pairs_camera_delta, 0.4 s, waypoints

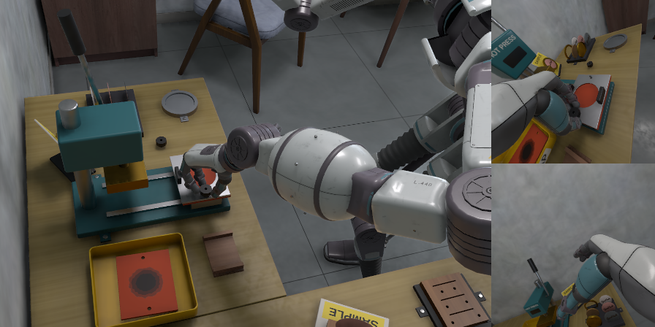R -163 -476 1218, -24 92 -32, -94 -31 -17, 119, tips 21 -14 152, 30 130 154, 6 130 155. L -92 56 1206, -8 68 73, 88 40 -27, 22, tips 23 -35 153, 35 -77 156, 9 -78 155. Camera 1017, 9 -67 -73

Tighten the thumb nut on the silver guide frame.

R: position x=+0 y=-1 z=+0 | L: position x=+1 y=-9 z=-10 rotation rx=+0.0 ry=-0.1 rz=-0.2 grip=+17 thumb thumb_x=-1 thumb_y=+7 thumb_z=+0 index index_x=-2 index_y=-12 index_z=-2 middle middle_x=+0 middle_y=-9 middle_z=-1
